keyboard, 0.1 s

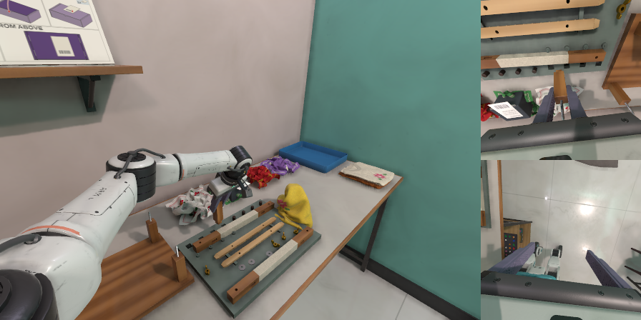R 356 198 27, 0 100 0, 66 0 -75, 128. L -87 491 679, -32 89 33, -70 1 -72, 27. Base. Head 49 24. Camera 613, 0 41 91, 100 0 0

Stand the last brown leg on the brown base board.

L> a20 r1 s15 q3 l1 x26
